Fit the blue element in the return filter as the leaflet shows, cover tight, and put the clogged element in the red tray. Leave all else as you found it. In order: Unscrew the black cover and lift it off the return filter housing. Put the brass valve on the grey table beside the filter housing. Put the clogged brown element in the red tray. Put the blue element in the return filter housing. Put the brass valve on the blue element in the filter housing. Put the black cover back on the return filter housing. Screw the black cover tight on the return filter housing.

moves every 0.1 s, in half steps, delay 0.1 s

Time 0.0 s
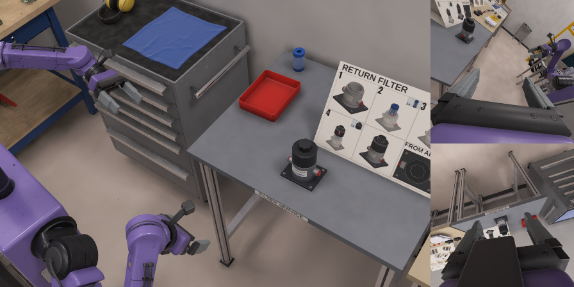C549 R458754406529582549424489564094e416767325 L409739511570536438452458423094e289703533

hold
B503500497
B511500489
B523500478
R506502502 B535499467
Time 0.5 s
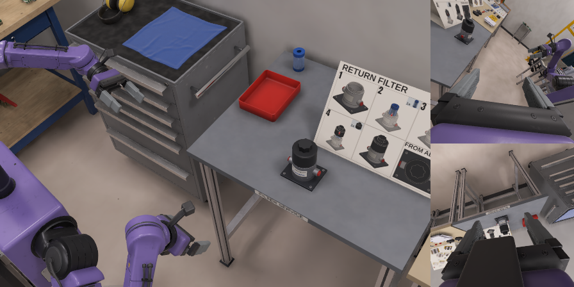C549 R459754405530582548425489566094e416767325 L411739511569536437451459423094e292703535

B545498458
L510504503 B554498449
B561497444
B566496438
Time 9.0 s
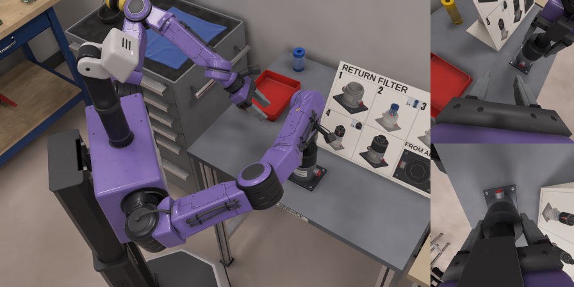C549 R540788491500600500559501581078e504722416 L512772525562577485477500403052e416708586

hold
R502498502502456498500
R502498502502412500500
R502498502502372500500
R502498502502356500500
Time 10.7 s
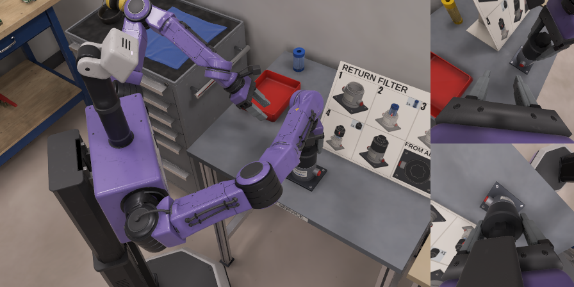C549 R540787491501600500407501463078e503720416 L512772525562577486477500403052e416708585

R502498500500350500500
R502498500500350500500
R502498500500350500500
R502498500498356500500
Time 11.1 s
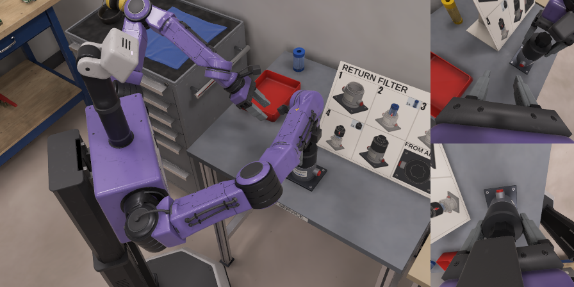C549 R540787491500600501452501412078e503720416 L512772525562577486477500403052e416708585

R502498500498392500500
hold
L500500502
hold
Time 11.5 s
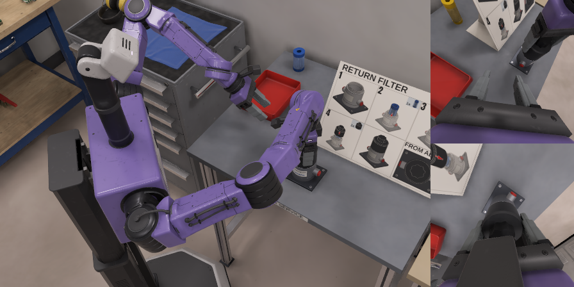C549 R540787491500600501513501401078e503720416 L512772525562577486477500403052e417708585

hold
hold
R504498500500498500514
R504498500500500500511
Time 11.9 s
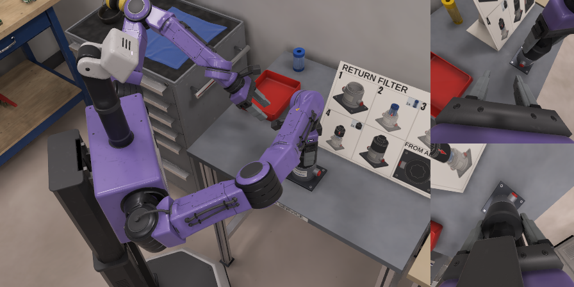C549 R540787491500600501517501401078e503720416 L512772525562577486477500403052e416708586

R502498500
R500500500498500500500
R498500500498506500500
R498500500500542500500
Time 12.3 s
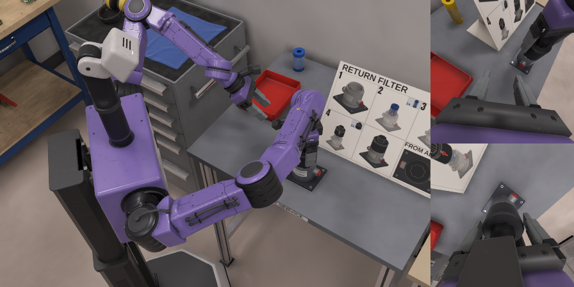C549 R540787491500600501517501402089e503720416 L512772525562577486477500403052e416708586

R500500500500584500500
R500500500500620500500
R500500498500638500500
R500500500500644500500
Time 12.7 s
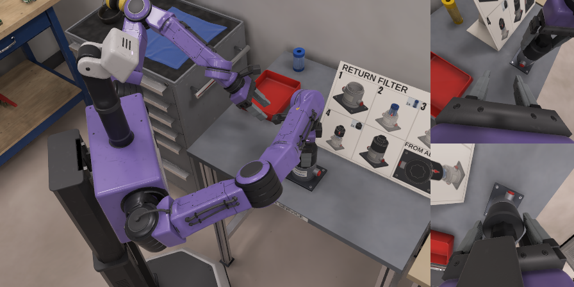C549 R540787491500600500476500403089e503720417 L512772525562577486477500403052e416708586

R498500500500646500500
R498500500500646500500
R498500500500646500500
R500500500500646500500
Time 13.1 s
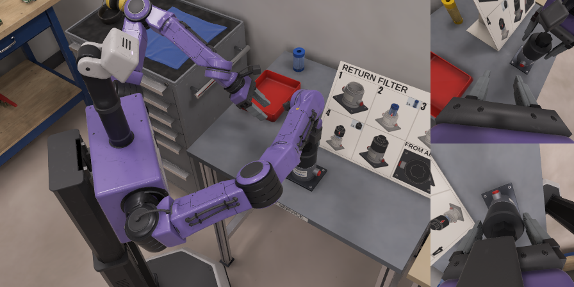C549 R540787491500600500421500439089e503721416 L512772525562577486477500403052e416708586

R500500500500646500500
R500500500500646500500
R500500500500646500500
R500500498500646500500
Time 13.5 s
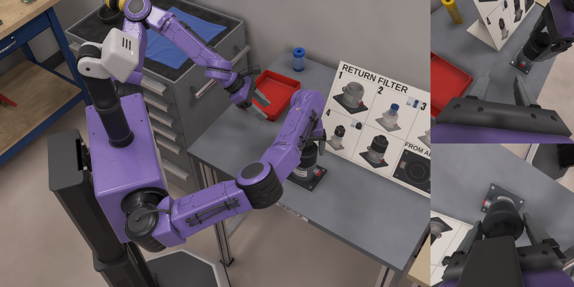C549 R540787491500600500402500520089e503721416 L512772525562577486477500403052e416708586

R500500498500646500500
R500500498500646500500
R498500500500646500500e498494500
R498500500500648500500
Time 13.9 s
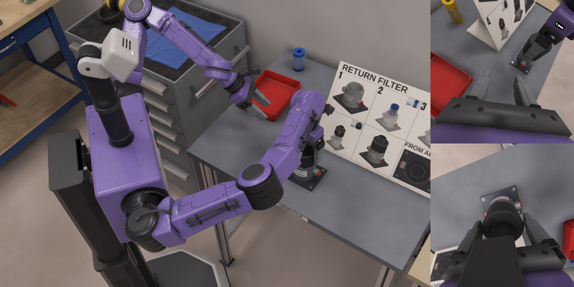C549 R540787491500600500436500577089e504722416 L512772525562577486477500403052e416708586

R498500500500648500500
R500500500500648500500
R502500500500646500500
R500500500500646500500
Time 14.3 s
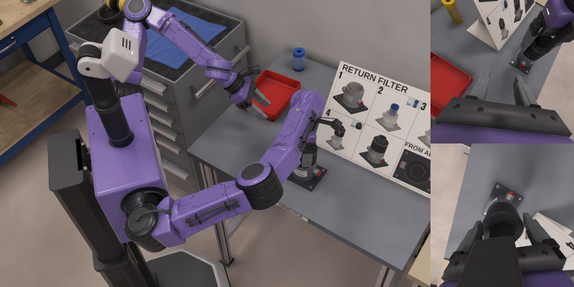C549 R540787491500600500518500598089e504721416 L512772525562577486477500403052e416708586

R500500500500646500500
R498500500500646500500
R500500500500646500500
R500500500500646500500
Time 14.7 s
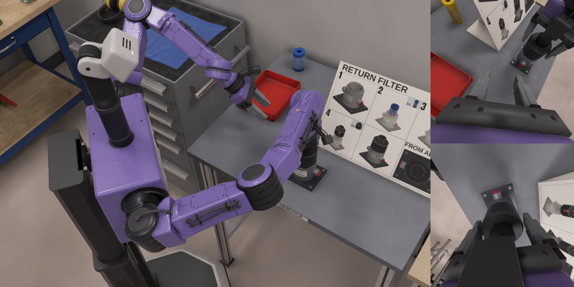C549 R540787491500600500575500566089e504722416 L512772525562577486477500403052e416708586

R500500500500640500500
R500500500500604502500
R498500498500562502500
hold
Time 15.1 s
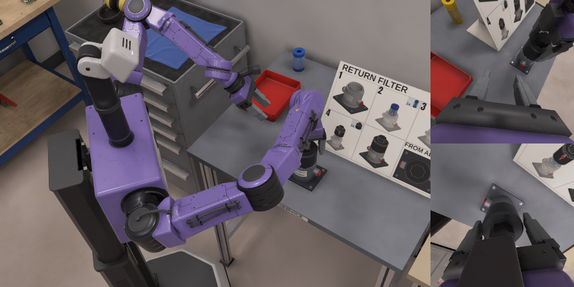C549 R540787491500600500600500499089e504722416 L512772525562577486477500403052e416708586

R500500500500510500460
R500500500500502500460
R500500500500500500460
R500500500500500500490
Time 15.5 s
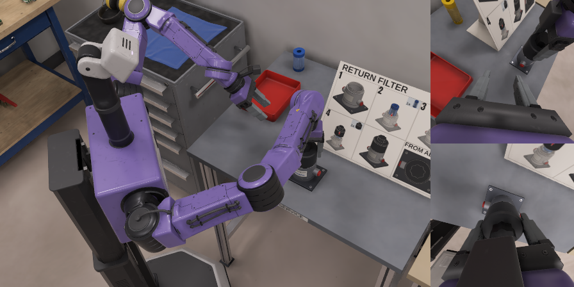C549 R540787491500600500599500487079e504722416 L512772525562577486477500403052e416708586

R500500500500492500490
R500500500500456500490
R500500500500414500500
R500498500500380500500
R500498500500364500500
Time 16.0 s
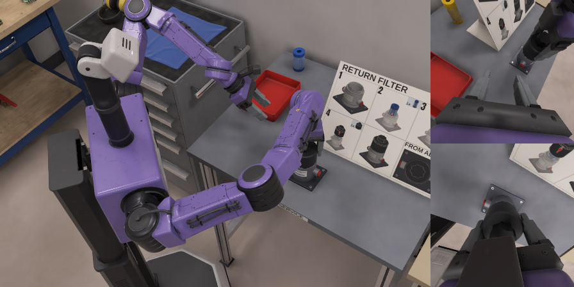C549 R540787491500600500600500504079e504722416 L512772525562577486477500403052e416708586

R500498500500358500500
R500498500500354500500
R500498500500354500500
R500498500500352498500
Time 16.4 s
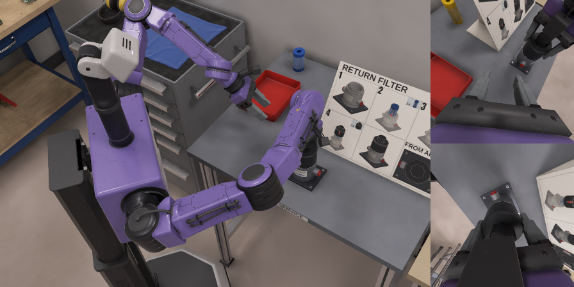C549 R540787491500600500572500569079e504722416 L512772525562577486477500403052e416708586

R500498500500354498500
R500498500500352500500
R500498500500354500500
R500498500500352500500
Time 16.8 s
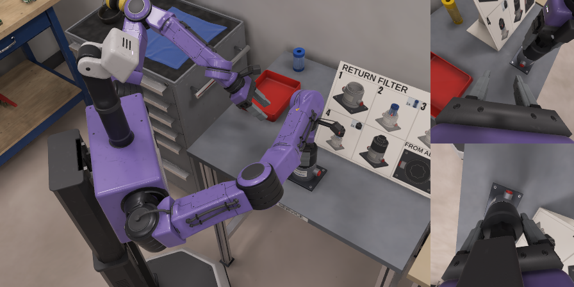C549 R540787491500600500503500600079e503721416 L512772525562577486477500403052e416708586

R500498500500354500500
R500498500500352500500
R500498500500354500500
R500498500500352500500
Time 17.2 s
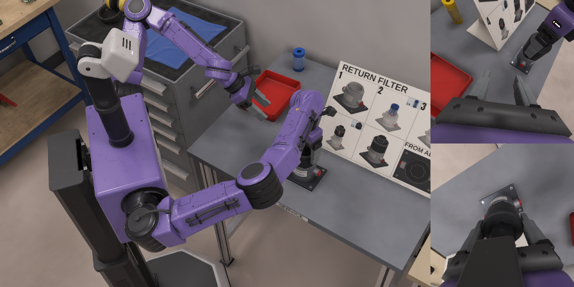C549 R540787491500600500432500574079e503721416 L512772525562577486477500403052e416708586

R500498500500354500500
R500498500500352500500
R500498500500354500500
R500498500500352500500
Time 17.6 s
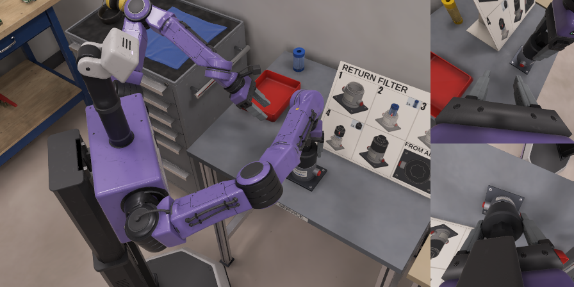C549 R540787491500600500400500505079e503720416 L512772525562577486477500403052e416708586

R500498500500354500500
R500498500500352500500
R500498500500354500500
R500498500500352500500
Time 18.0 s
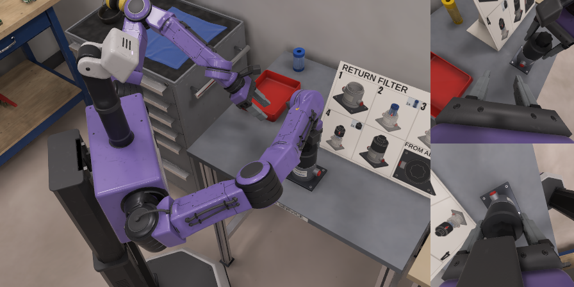C549 R540787491500600500425500434079e503720416 L512772525562577486477500403052e416708586

R500498500500354500500
R500498500500360500500
R500498500500396500500
R500498500500438500500
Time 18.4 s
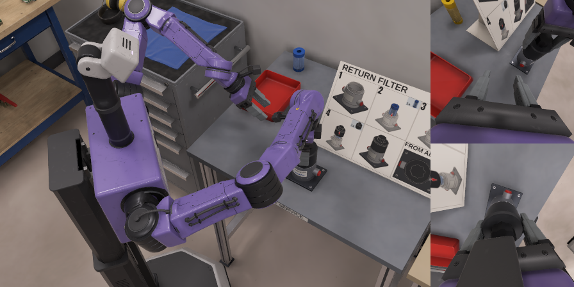C549 R540787491500600500492500400079e503720416 L512772525562577486477500403052e416708586

hold
R500498500500490500500
hold
hold
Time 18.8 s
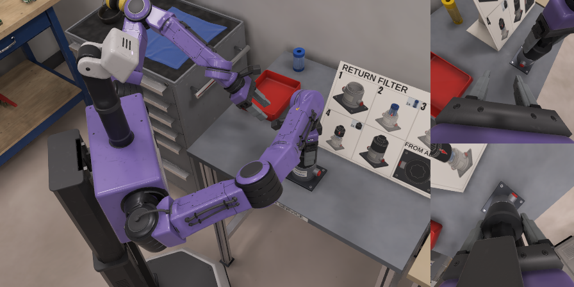C549 R540787491500600500519500402079e503720416 L512772525562577486477500403052e416708586

hold
R500498500500500500514
R500498500500500500510
hold
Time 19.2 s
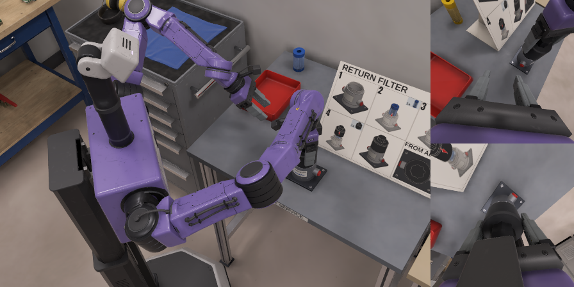C549 R540787491500600500519500402092e503720416 L512772525562577486477500403052e416708586

hold
R500500500500508500500
R500500500500544500500
R500500500500584500500
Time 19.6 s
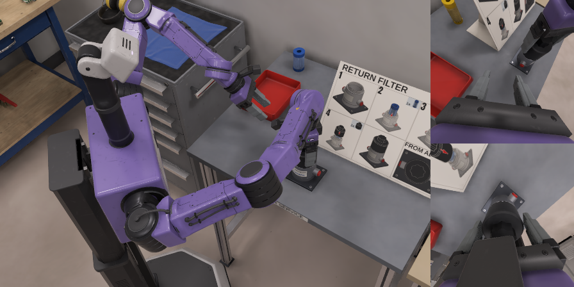C549 R540787491500600500517500402089e503720416 L512772525562577486477500403052e416708586

R500500500500620500500
R500500500500636500500
R500500500500644500500
R500500500500646500500
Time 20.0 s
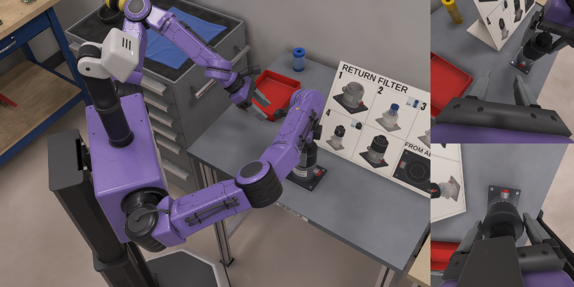C549 R540787491500600500460500408089e503720416 L512772525562577486477500403052e416708586

R500500500500648500500
R500500500500648500500
R500498500500646500500
R500498500500646500500
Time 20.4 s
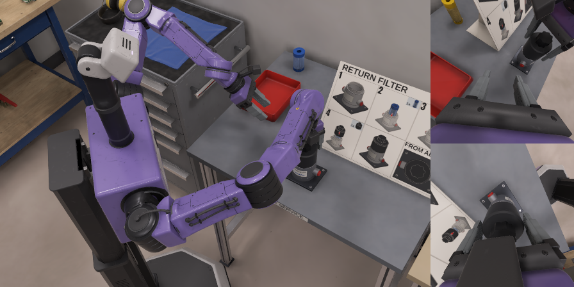C549 R540787491500600500404500472089e503721416 L512772525562577486477500403052e416708586

R500498498500646500500
R500500498500648500500
R498500498500648500500
R498500500500648500500
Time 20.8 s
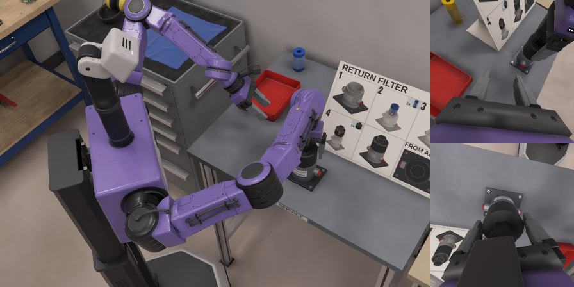C549 R540787491500600500408500538089e503721416 L512772525562577486477500403052e416708586

R498500500500648500500e498494500
R500500500500646500500
R500500500500646500500
R500500500500646500500
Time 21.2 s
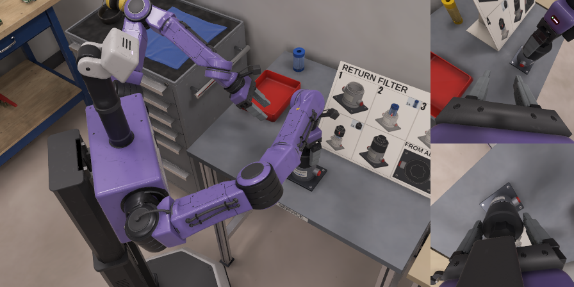C549 R540787491500600500461500592089e503721416 L512772525562577486477500403052e416708586

R500500500500648500500
R500500500500648500500
R500500500500648500500
R500500500500648500500
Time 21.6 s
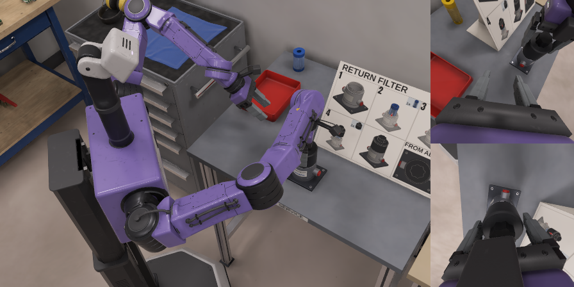C549 R540787491500600501537500593089e503721416 L512772525562577486477500403052e416708586

R500500500500648500500
R500500500500646500500
R500500500500646500500
R500500500500640500500
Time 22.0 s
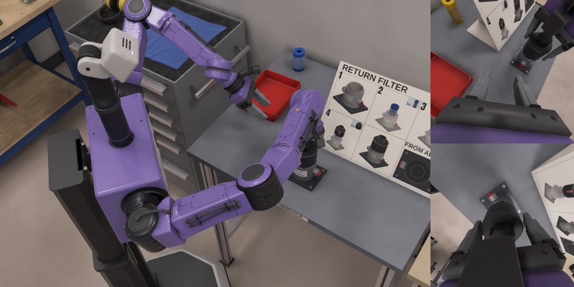C549 R540787491500600500591499541089e504721415 L512772525562577486477500403052e416708586

R498500500500604502500
R498500500500562502500
hold
R500500500500510500460
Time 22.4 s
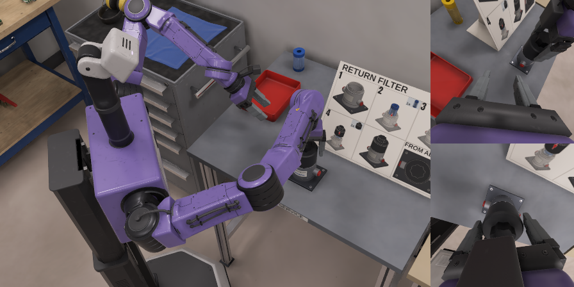C549 R540787491500600500599500489089e504722415 L512772525562577486477500403052e416708586

R500500500500502500460
R500500500500500500460
R500500500500500500490
R500500500500494500490
R500498500500458498490
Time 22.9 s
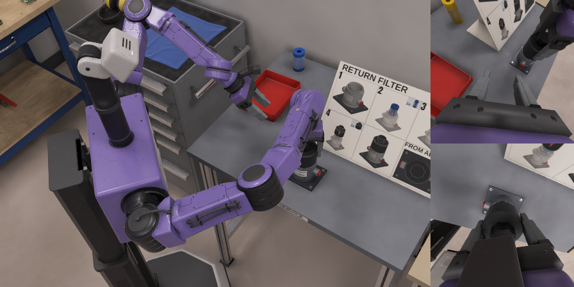C549 R540787491500600500599500487078e504722416 L512772525562577486477500403052e416708586

R500498500500414498500
R500500500500380498500
R500502500500362498500
R500502500500356500500
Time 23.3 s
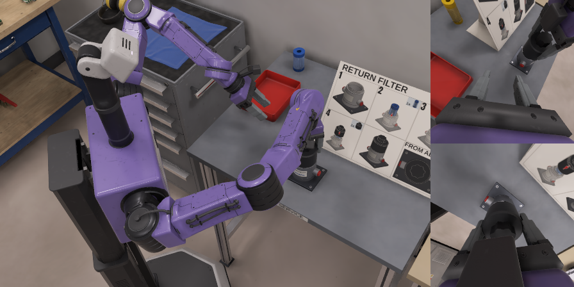C549 R540786491500600500593500536076e504722416 L512772525562577486477500403052e416708586

R500502500500354500500
R500502500500352500500
R500502500500352500500
R500502500500352500500
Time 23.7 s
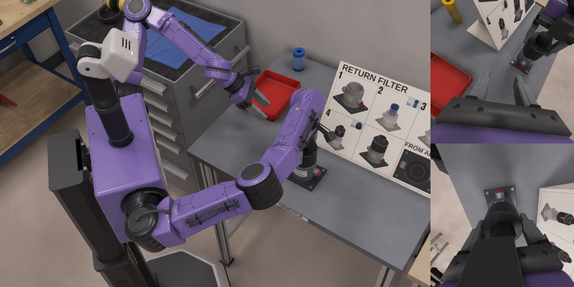C549 R540786491500600500550500587076e504721416 L512772525562577486477500403052e416708586

R502502500500352500500
R502502500500352500500
R502502500500352500500
R502502500500352500500
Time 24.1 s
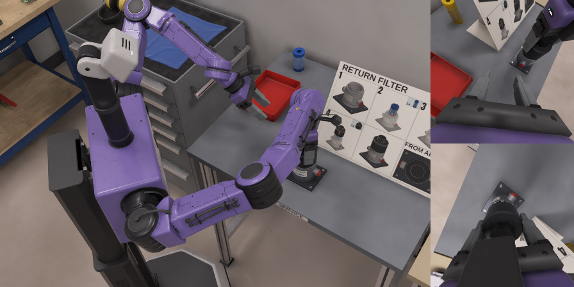C549 R540786491500600500466500594076e503721416 L512772525562577486477500403052e416708586

R502500500500352500500
R502500500500352500500
R500500500500354500500
R500500500500354500500
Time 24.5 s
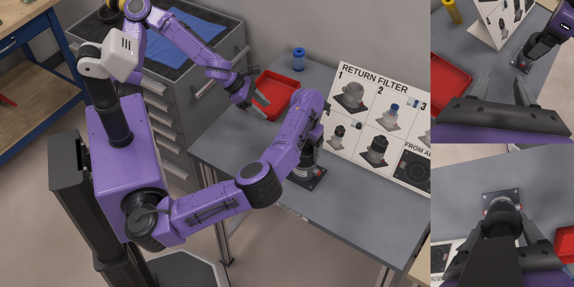C549 R540786491500600500414500551076e503720416 L512772525562577486477500403052e416708586

R500500500500354500500
R500500500500352500500
R500500500500352500500
R500500500500352500500
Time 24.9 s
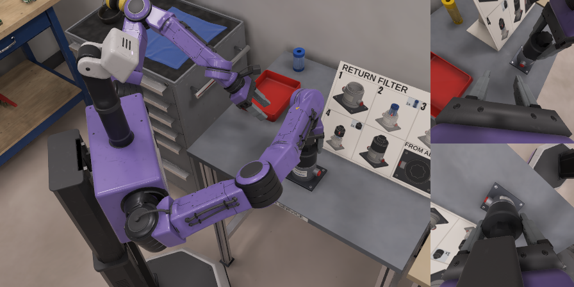C549 R540786491500600500405500468076e503720416 L512772525562577486477500403052e416708586

R500500500500354500500
R500500500500354500500
R500500500500354500500
R500500500500352500500
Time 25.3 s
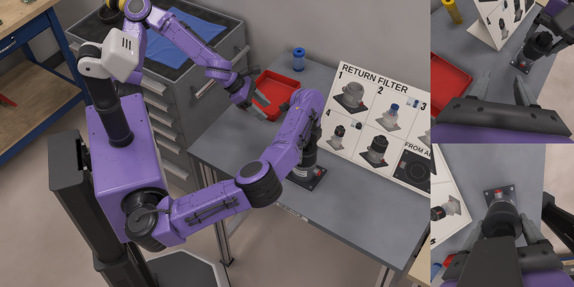C549 R540786491500600500455500411076e503719416 L512772525562577486477500403052e416708586

R500500500500360500500
R500500500500396500500
R500500500500438500500
hold
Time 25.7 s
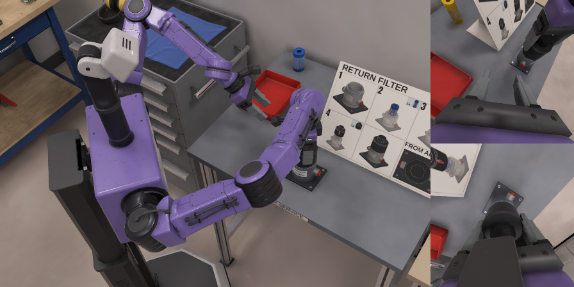C549 R540786491500600500511500401076e503719416 L512772525562577486477500403052e416708586

hold
hold
hold
R500500500500500500514
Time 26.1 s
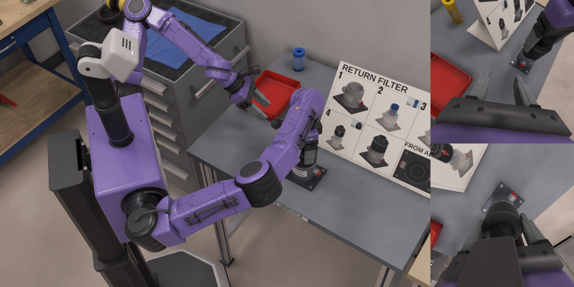C549 R540786491500600500518500402076e503719416 L512772525562577486477500403052e416708586

R500500500500500500513
hold
hold
R500500500500506500500
R500500500500542500500
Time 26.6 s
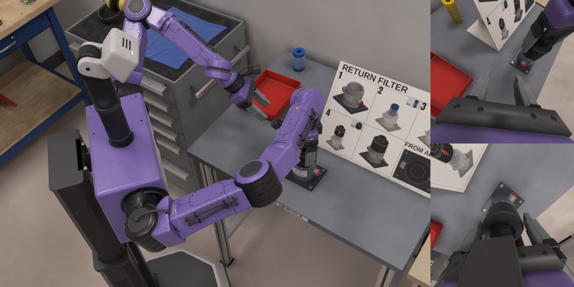C549 R540786491500600500518500402089e503719416 L512772525562577486477500403052e416708586

R500500500500584500500
R500500500500620500500
R500500500500638500500
R500500500500644500500
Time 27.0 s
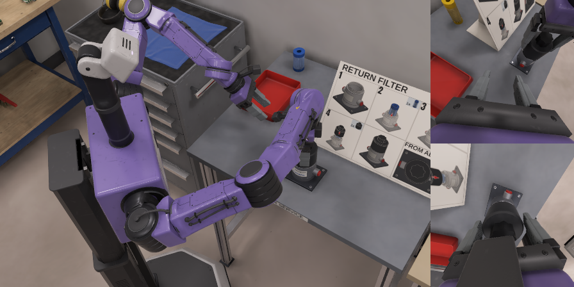C549 R540786491500600500468500405089e503720416 L512772525562577486477500403052e416708586

R498500500502646500500
R498500500502646500500
R498500500500648500500
R500500500500648500500
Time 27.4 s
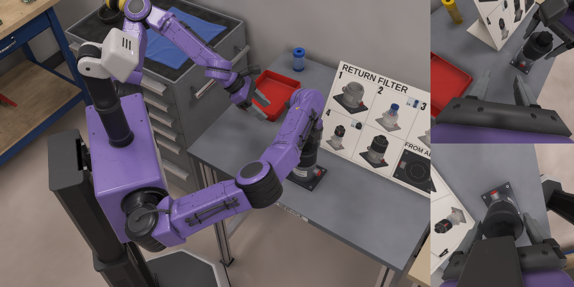C549 R540786491500600500411500454089e503720416 L512772525562577486477500403052e416708586

R500500500500648500500
R500500500500646500500
R500500498500646500500
R500498498500646500500
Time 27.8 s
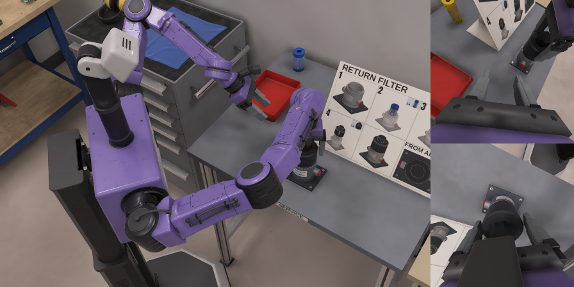C549 R540786491500600500402500520089e503721416 L512772525562577486477500403052e416708586

R500498500500648500500e498496500
R500500500500648500500
R500500500500648500500
R500500500500646500500
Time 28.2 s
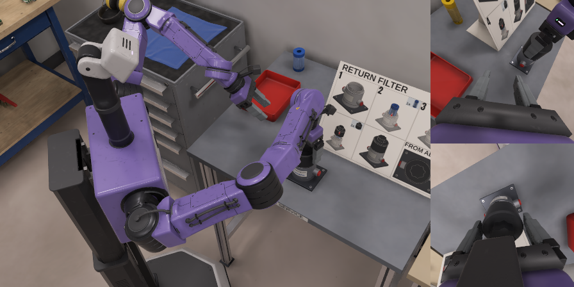C549 R540786491500600500444500583089e503720416 L512772525562577486477500403052e416708586

R500500500500646500500
R500500500500646500500
R500500500500648500500
R500500500500648500500
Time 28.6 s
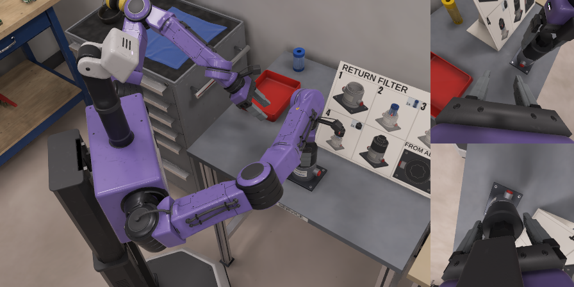C549 R540786491500600500518500598089e503721416 L512772525562577486477500403052e416708586

R498500500500648500500
R498500500500646500500
R500500500500646500500
R500500500500646500500
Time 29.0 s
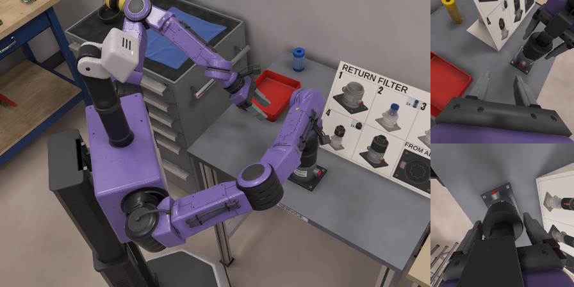C549 R540786491500600500587500549089e504722415 L512772525562577486477500403052e416708586

R500500500500640500500
R500500500500604500500
R500500500500562500500
hold
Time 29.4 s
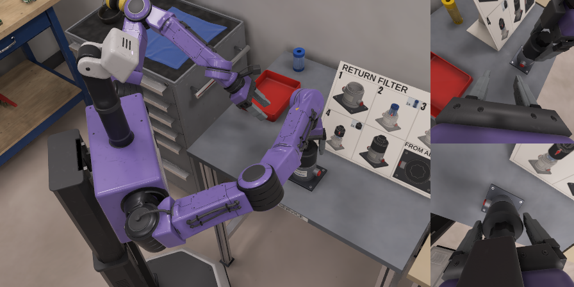C549 R540786491500600500600500494089e504722415 L512772525562577486477500403052e416708586

R500498500500510500460
R500498500500504500460
R500500498500500500490
R500500498500500500490
R500500498500492500490
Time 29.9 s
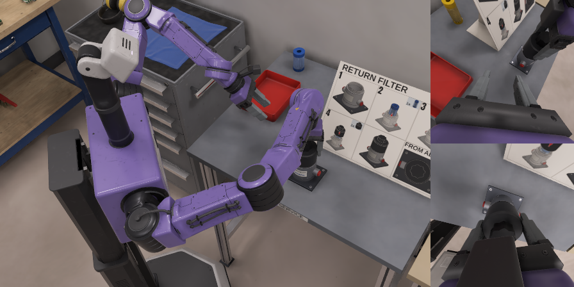C549 R540786491500600500599500486077e504722415 L512772525562577486477500403052e416708586

R500500498500458500500
R500498500500414500500
R500498500500380500500
R500498500500362500500
